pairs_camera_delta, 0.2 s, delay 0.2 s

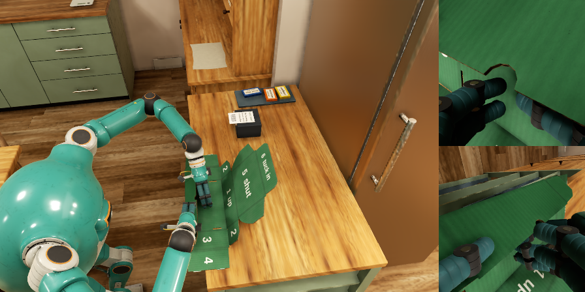R -99 243 1146, 3 -12 99, -4 -99 -12, 35, tips 0 -25 145, 12 27 147, -12 28 147. L -47 215 1236, 22 96 16, -11 -14 99, 8, tips 0 12 144, 12 -13 147, -12 -13 147. Base. Camera 1898, -3 -71 -71

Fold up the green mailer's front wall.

R: position x=-26 y=-5 z=-33 rotation rx=+4.2 ry=-1.9 rz=+13.6 grip=-20 thumb thumb_x=+0 thumb_y=+5 thumb_z=-1 index index_x=+0 index_y=-8 index_z=-1 middle middle_x=+0 middle_y=-8 middle_z=-1 | L: position x=-3 y=+7 z=+7 rotation rx=+0.5 ry=-0.6 rz=+0.8 grip=+20 thumb thumb_x=+0 thumb_y=+21 thumb_z=+6 index index_x=+0 index_y=+0 index_z=+0 middle middle_x=+0 middle_y=+0 middle_z=+0 | base forward=+0 left=+0 turn_left=+0.0
